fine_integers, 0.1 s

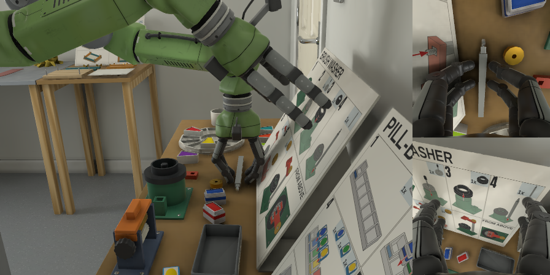R 661 -109 1036, 68 21 -71, 29 -96 0, 126, tips 18 -74 147, 18 74 147, -18 74 147, -18 -74 147. L 569 91 815, 0 0 -100, -100 1 0, 21, tips 18 19 146, 18 -19 147, -18 -18 147, -18 19 147. Base. Camera 611 -721 1197, -13 93 -34, 99 12 -5
66106,-10921,103646,-27698,-4144,-11484,12610,1842,-7395,14662,1842,7386,14665,-1842,7381,14667,-1842,-7381,14667,56855,9143,81492,-22065,22335,-6,2149,1820,1889,14636,1842,-1861,14668,-1842,-1805,14671,-1842,1886,14669,0,0,0

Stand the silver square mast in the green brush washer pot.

66131,-10901,103640,-27700,-4143,-11479,12610,1842,-7381,14669,1842,7362,14675,-1842,7362,14675,-1842,-7362,14675,56775,9161,81328,-22080,22356,8,1377,1820,1489,14636,1842,-1361,14668,-1842,-1305,14671,-1842,1386,14669,-9,1,0
